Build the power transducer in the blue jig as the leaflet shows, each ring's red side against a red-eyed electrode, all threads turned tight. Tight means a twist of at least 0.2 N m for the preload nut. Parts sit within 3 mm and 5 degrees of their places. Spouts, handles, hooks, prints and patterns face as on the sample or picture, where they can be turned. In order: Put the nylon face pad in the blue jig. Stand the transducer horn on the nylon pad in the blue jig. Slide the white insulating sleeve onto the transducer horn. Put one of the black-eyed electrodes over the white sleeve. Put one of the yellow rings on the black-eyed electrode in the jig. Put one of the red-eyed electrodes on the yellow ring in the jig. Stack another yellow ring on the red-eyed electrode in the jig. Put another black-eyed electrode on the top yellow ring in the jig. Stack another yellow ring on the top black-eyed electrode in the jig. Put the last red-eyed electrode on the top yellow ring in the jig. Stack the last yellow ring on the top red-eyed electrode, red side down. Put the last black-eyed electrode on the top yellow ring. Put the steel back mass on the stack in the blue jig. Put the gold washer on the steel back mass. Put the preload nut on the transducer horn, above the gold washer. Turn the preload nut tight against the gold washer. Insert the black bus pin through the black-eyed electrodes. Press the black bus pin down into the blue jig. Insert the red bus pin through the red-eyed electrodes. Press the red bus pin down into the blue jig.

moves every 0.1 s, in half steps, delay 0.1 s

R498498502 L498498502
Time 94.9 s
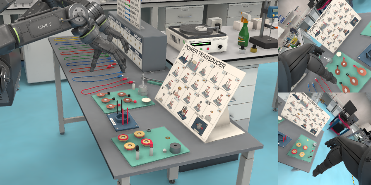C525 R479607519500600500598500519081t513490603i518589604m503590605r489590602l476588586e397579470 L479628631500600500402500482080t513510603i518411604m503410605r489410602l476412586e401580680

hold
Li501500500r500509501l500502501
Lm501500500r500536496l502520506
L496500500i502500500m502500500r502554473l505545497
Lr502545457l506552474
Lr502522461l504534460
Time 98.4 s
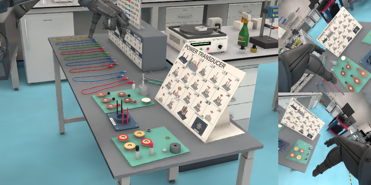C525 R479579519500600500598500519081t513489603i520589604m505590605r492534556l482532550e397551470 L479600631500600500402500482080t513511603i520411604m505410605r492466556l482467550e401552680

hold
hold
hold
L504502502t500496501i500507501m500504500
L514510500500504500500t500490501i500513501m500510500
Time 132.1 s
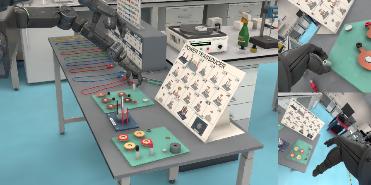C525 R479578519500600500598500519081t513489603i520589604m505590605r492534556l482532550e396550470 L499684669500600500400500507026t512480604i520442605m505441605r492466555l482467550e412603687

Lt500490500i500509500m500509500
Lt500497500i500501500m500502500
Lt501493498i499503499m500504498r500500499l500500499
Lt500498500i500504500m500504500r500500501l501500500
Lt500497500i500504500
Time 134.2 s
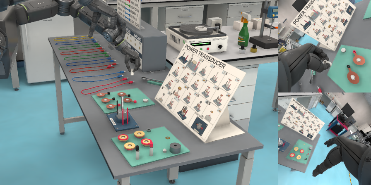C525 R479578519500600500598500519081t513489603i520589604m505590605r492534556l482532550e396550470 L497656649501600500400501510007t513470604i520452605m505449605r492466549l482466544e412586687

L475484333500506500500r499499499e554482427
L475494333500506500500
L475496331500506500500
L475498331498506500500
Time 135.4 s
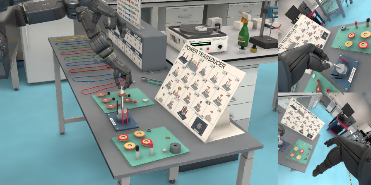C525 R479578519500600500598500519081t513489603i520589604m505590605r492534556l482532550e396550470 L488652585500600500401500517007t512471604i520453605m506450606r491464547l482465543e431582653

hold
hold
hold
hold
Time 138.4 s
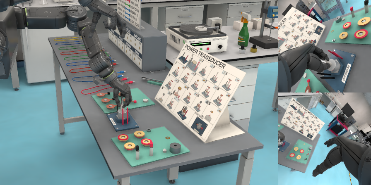C525 R479578519500600500598500519081t513489603i520589604m505590605r492534556l482532550e396550470 L488672584500600504401499517007t513471604i520452605m506450605r491464547l482465543e433595648

hold
hold
Lt500496499m500503499
Lt501500500i500500501m500501500
L498496502t500501500i500499500m500499500
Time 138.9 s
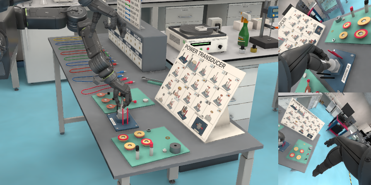C525 R479578519500600500598500519081t513489603i520589604m505590605r492534556l482532550e396550470 L488672585500600504401499517008t513471604i520452605m506449605r491464547l482465543e433596649

L498492502t500502500i500498500m500498500
L498480502t500502500i500497500m500497500
L498464502t500503500i500496500m500497500
L498438502t500507500i500491500m500493500r500500502l500501502
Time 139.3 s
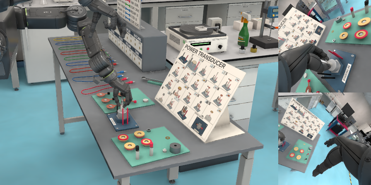C525 R479578519500600500598500519081t513489603i520589604m505590605r492534556l482532550e396550470 L488671585500600504401499517013t513474604i520450605m506447606r491464547l482465543e433595649

L496420502t499506500i500491500r500501503l500502503
L496428502t499505500r500501506l500502505
L496448504500498500500r500501505l500500503
L496472516500490500500l500500503e498480504
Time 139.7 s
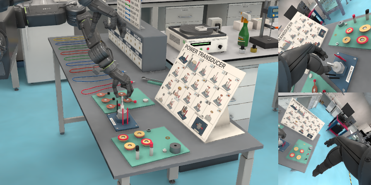C525 R479578519500600500598500519081t513489603i520589604m505590605r492534556l482532550e396550470 L488660585500600504401499517027t513480604i520441606m506441606r492466552l482467547e432589651

L497486532500476500500e498486506
L494494562500454500500r500500502e496486514
L491498590500430498500l501500501
L489500614500412498500
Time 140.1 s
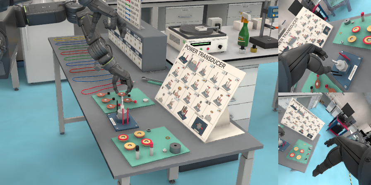C525 R479578519500600500598500519081t513489603i520589604m505590605r492534556l482532550e396550470 L487658592499600504400499497028t512481604i520440606m506440606r492466555l482467549e431586653

L486500626500402498500e491490526
L488500632500398498500e492466512
L488502634500394498500e492450498
L488516636500394496500e494462498
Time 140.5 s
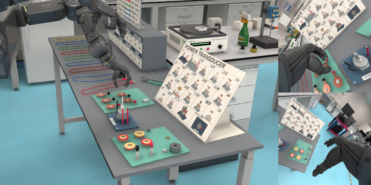C525 R479578519500600500598500519081t513489603i520589604m505590605r492534556l482532550e396550470 L486659608498600503411500454028t512481604i520440606m506440606r492466555l482467549e430585657

L488534638500392496500e500484492
L488564640500392496500e504516496
L488590638500394498500e506550502
L486602628500400498500e508574504
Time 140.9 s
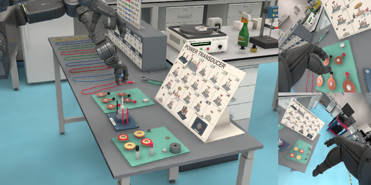C525 R479578519500600500598500519081t513489603i520589604m505590605r492534556l482532550e396550470 L484666632499600501456500410028t512481604i520440606m506440606r492466555l482467549e430583657

L487600614500412498500
L490576584500434498500
L490550556500458498500
L493526530500478498500
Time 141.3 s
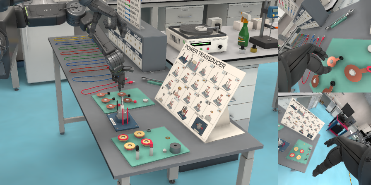C525 R479578519500600500598500519081t513489603i520589604m505590605r492534556l482532550e396550470 L483679645499600500493500400028t512481604i520440606m506440606r492466555l482467549e430592658

hold
hold
hold
hold
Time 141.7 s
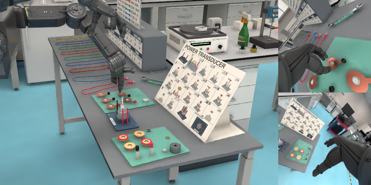C525 R479578519500600500598500519081t513489603i520589604m505590605r492534556l482532550e396551470 L483681648500600500499500400028t512481604i520440606m506440606r492466555l482467549e430595659

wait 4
Lt500501500i500499500m500501499
Lt500507501i499491501m499507495
Lt500518501i497481501m498519481
Lt500525500i495475499m499522466
Lt500523498i494479497m502515466
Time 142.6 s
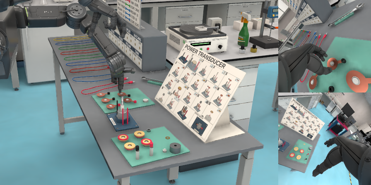C525 R479578519500600500598500519081t513489603i520589604m505590605r492534556l482532550e396550470 L483681648500600500499500400038t512491606i519427607m502454594r492466555l482467549e430595659

Li495488497m502503478
Lm500501491
Lm500500495
hold
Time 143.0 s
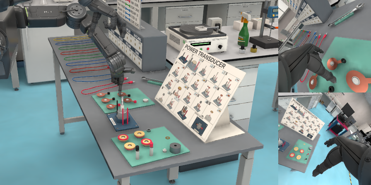C525 R479578519500600500598500519081t513489603i520589604m505590605r492534556l482532550e396550470 L483681648500600500499500400060t512509604i513411604m506463566r492466555l482467549e430595659

Lt500495501i500505502
L498500502t501491500i500510499
Lt500488495i500511496
Lt500487488i500511490
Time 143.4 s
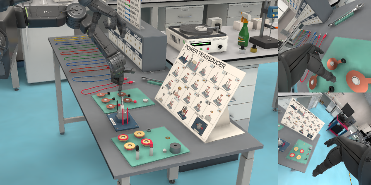C525 R479578519500600500598500519081t513489603i520589604m505590605r492534556l482532550e396550470 L483681648500600500499500400053t513505604i513416605m505463562r492466555l482467549e430595659

Lt500490490i500508492
Lt500496500i500505499m500500499
Lt500501499i500500498m499500500
Lt500499498i500499500m499500500
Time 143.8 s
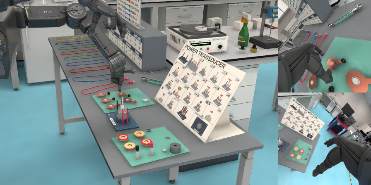C525 R479578519500600500598500519081t513489603i520589604m505590605r492534556l482532550e396550470 L483681648500600500499500400034t513492597i513428598m505463562r492466555l482467549e430595659

Lt500496496i500503498m500500499
Lt500493497i500507499m501500497r500500498l500500498
Lt500501498i500500497m501500500r500501501l500501501
Lt500503500i500497500
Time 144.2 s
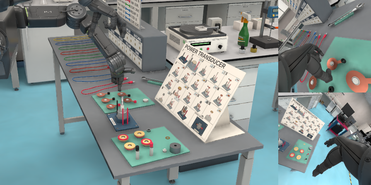C525 R479578519500600500598500519081t513489603i520589604m505590605r492534556l482532550e396550470 L483681648500600500499500400029t513489593i513431596m505463561r492466555l482467549e430595659

Lt500501500i500500499m500500501r500500501l500500501
Lt500501500i500499500m500500501
Lt500497499i500503499
L498500500t500495499i500505499m500500498r500500497l500500498
L498502500t500493499i501507499l501500498
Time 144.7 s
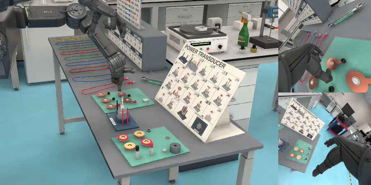C525 R479578519500600500598500519081t513489603i520589604m505590605r492534556l482532550e396550470 L483681648500600500499500400031t513490593i513430594m506463562r492466555l482467550e430595659

L498504500i501505499m500500497
L498504502t500505499i500496498m500500502r500500502l500500502
L498504502t500506499r500500502l500500502
L498504502
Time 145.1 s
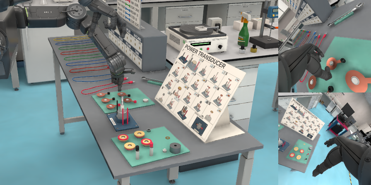C525 R479578519500600500598500519081t513489603i520589604m505590605r492534556l482532550e396550470 L483682648500600500499500400023t513485592i514436593m506463560r492466553l482467548e430595658

L498504500t500503500r500500501
L498504500
L498504500
L498508502
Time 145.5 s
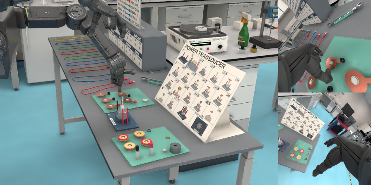C525 R479578519500600500598500519081t513489603i520589604m505590605r492534556l482532550e396550470 L483683648500600500499500400031t513491591i513431592m506463562r492466555l482467550e430596658

L498512502
L498522502
L498530502
L498532502500502500500
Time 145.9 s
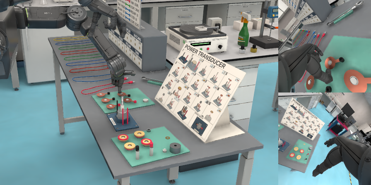C525 R479578519500600500598500519081t513489603i520589604m505590605r492534556l482532550e396550470 L483685648500600500499500400032t513491591i513431592m506463562r492466555l482467550e431598658

L498526502
L496518502
hold
hold
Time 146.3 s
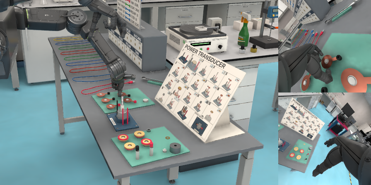C525 R479578519500600500598500519081t513489603i520589604m505590605r492534556l482532550e396550470 L483689648500600500498500400032t513491591i513431592m506463562r492466555l482467550e431601657

hold
hold
R498502500
R500516488
R503544470498498502500
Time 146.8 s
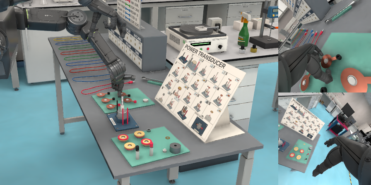C525 R479578519500600500598500519081t513489603i520589604m505590605r492534556l482532550e396551470 L483690648500600500498500400032t513491591i513431592m506463562r492466555l482467550e431601656

R505582448494494506500 L498498500
R504626430492488510500
R500672424492482514500e512622442
R490714432492474516500
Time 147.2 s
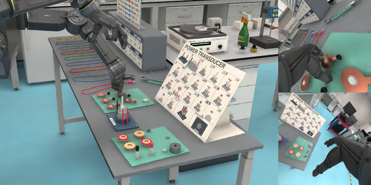C525 R480588512498600498598503521081t513489603i520589604m505590605r492534556l482532550e397557466 L483690648500600500498500400032t513491591i513431592m506463562r492466555l482467550e431601656

R475748457491466518500
R456768497494456516500
R437772544496446514500e500714484
R421760594502438508500e498718508
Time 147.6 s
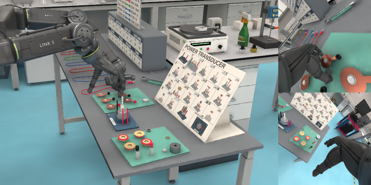C525 R478624503489599493593512536081t513489603i520589604m505590605r492534556l482532550e398584457 L483690647500600500498500400032t513491591i513431592m506463562r492466555l482467550e431601656

R410732634506432502500e493706530
R403694663512432496500e491700550
R407650677514434490500e490684564
R413608676518442487500e490658572
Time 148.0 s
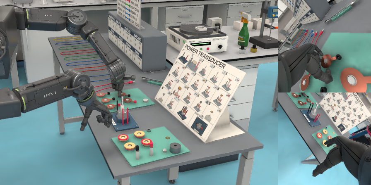C525 R466662519489599491575514565081t513489603i520589604m505590605r492534556l482532550e397616459 L483690648500600500498500400032t513491591i513431592m506463562r492466555l482467550e431601657

R426570658516450486500e490628570
R440540626516462486500e492592558
R460520587512474490500e495560542
hold
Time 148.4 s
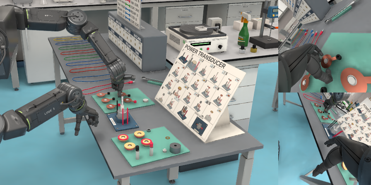C525 R454677544497600497554504584081t513489603i520589604m505590605r492534556l482532550e395638469 L483690648500600500498500400032t513491591i513431592m506463562r492466555l482467550e431601656

R489502522
hold
hold
hold
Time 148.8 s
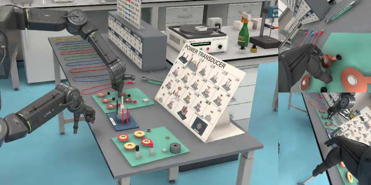C525 R452678550500600500549500587081t513489603i520589604m505590605r492534556l482532550e395642472 L483690648500600500498500400032t513491591i513431592m506463562r492466555l482467550e431601656

hold
hold
R496498500
hold
R496498502
R496498502
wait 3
Lt500495499i500504499
hold
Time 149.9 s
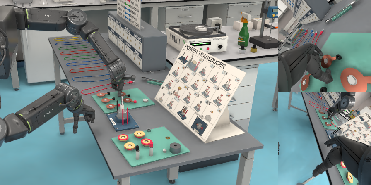C525 R451678550500600500549500587081t513489603i520589604m505590605r492534556l482532550e395642472 L483690648500600500498500400031t513491591i513431592m506463562r492466555l482467550e431601656

Li500505500
Lt501495500i501505501
Li501505500
Li501505500
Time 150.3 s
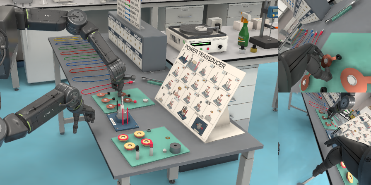C525 R451678550500600500549500587081t513489603i520589604m505590605r492534556l482532550e395642472 L483690648500600500498500400023t513485590i514437592m506463562r492466555l482467550e431601656

Lt500501500i500501500
Lt499499499i500503499m500500499r500500499l500500499
L498494502t499498499i500504498m500500497r500500497l500500498
L498482502t500495499i501505499
L498454500500502500500m500500497l501500498e500462506
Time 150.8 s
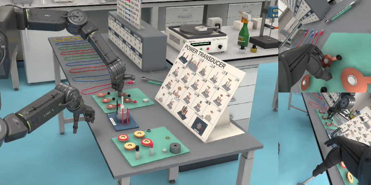C525 R451678550500600500549500587081t513489603i520589604m505590605r492534556l482532550e395642472 L483689648500600500498500400021t513485590i514439591m506463561r492466554l482467549e431601656

L496418498500506500500m500500497r500500498l501499498e496434516
L492386490500522500500i500505499r500500498e492394516
L489368480500542500500m500500497r500500498l500500498e481376523
L481368469500564500500r500500498l500500498e471374529
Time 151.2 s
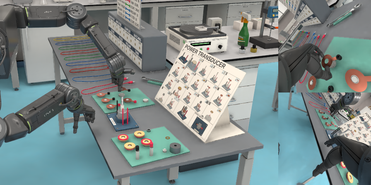C525 R452678550500600500549500587081t513489603i520589604m505590605r492534556l482532550e395642472 L483680647500600500495500400020t513484591i514439592m506463557r492466551l483466546e430593659

L477378461500582500500e461384537
L473406455500594502500m500499498r500499498e457410543
L473440451500600502500e461444547
L471470449500604502500e464482557
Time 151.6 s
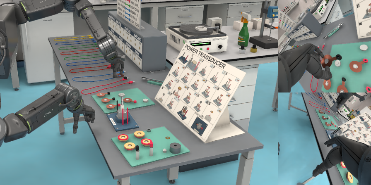C525 R451678550500600500549500587081t513489603i520589604m505590605r492534556l482532550e395642472 L481661642500600500458500409020t513484591i514439592m506463555r492466549l482466545e425574664

L473486447498604500500e464514571
L473494447498604500500e462540583
L473498449498604500500e462552581
L473498451498604498500e462546571
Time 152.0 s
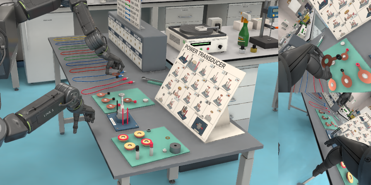C525 R451678550500600500549500587081t513489603i520589604m505590605r492534556l482532550e395642472 L477657634499600500416500445021t513484591i514439592m506462554r492465549l482466544e420573673

L473498451498604498500e466526553
L473498449498604498500e471512539
L473500449498604500500e477514529
L475500449498604500500e481510523
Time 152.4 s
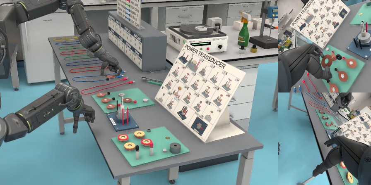C525 R451678550500600500549500587081t513489603i520589604m505590605r492534556l482532550e395642472 L473657626500600501400500498021t513484591i514439592m506462554r492465549l482466544e414578683

L475500449498604500500e487512518
L475500451498604500500e498514506
L475498451498604500500e506508496
L477498449496604498500
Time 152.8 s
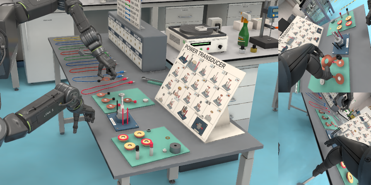C525 R451678550500600500549500587081t513489603i520589604m505590605r492534556l482532550e395642472 L469657618499600502414498551021t513484591i514439592m506462554r492465549l482466544e412579685

L479498449496604498500
L479498447496604498500
L477498447496604500500
L475498447496606500500
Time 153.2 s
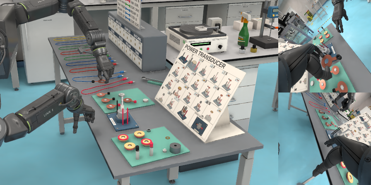C525 R451678550500600500549500587081t513489603i520589604m505590605r492534556l482532550e395642472 L466657610500600502453498588021t513484591i514439592m506462554r492465549l482466544e414584684

L473498447496606502500e541564455
L473498447496606500500e548550437
L473498447496606500500e552538423
L473498447498606500500e552524413
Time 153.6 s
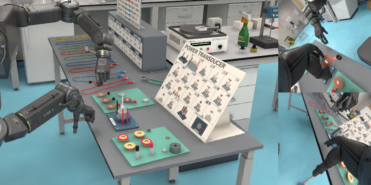C525 R451678550500600500549500587081t513489603i520589604m505590605r492534556l482532550e395642472 L462657602500600501507499600021t513484591i514439592m506462554r492465549l482466544e420594679

L473498447498604500500e553518403
L475498449498600500500e547506401
L477498455500592500500e543488399
L481496463500574500500e532478415
